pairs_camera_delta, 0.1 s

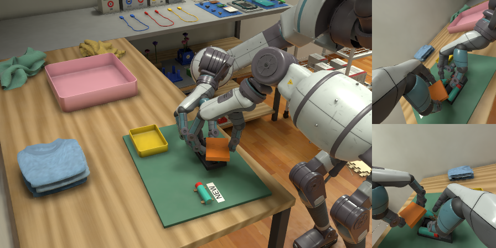R 44 49 1039, 28 94 -21, -93 20 -31, 18, tips 21 31 153, 23 84 155, 8 54 93. L 77 52 973, 0 85 53, 100 3 -3, 51, tips 22 -20 153, 30 -91 155, 7 -92 155. Base. Camera 667, -1 -84 -55

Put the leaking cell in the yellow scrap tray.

R: position x=+0 y=+3 z=+2 grip=-10 thumb thumb_x=+0 thumb_y=+8 thumb_z=+0 index index_x=+1 index_y=-9 index_z=+0 middle middle_x=+0 middle_y=+0 middle_z=+0 | L: position x=+0 y=+1 z=+2 rotation rx=-0.1 ry=+0.2 rz=-0.1 grip=-15 thumb thumb_x=+5 thumb_y=-52 thumb_z=-18 index index_x=+0 index_y=+32 index_z=-10 middle middle_x=+0 middle_y=+19 middle_z=-6 | base forward=+0 left=+0 turn_left=+0.0
